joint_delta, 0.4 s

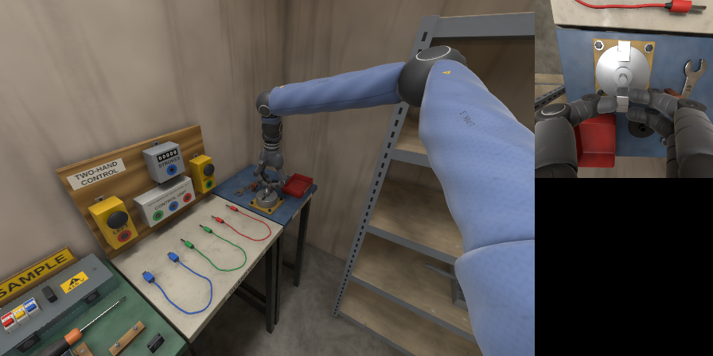R joints 113 29 -120 86 -73 21 103, 879 -216 72, 0 1 -100, 74 67 1, 11, tips 0 -20 158, 15 14 160, -15 14 159. Torso joints 594. Base. Head -13 31. Camera 145 -26 582, 83 -20 -53, -23 -97 0

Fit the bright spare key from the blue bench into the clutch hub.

R493501500501505494501489t500517489i500483491m500484492 B500500500 E501499
